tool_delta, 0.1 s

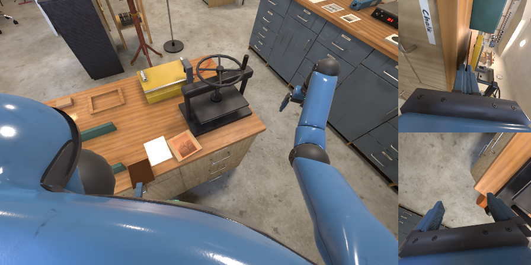R 429 597 469, 0 100 0, -94 0 35, 94. L -289 827 191, -12 21 97, -3 -98 21, 2. Camera 821, 0 86 51, 100 0 0

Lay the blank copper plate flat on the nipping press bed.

R500500500 L500508499502500500498
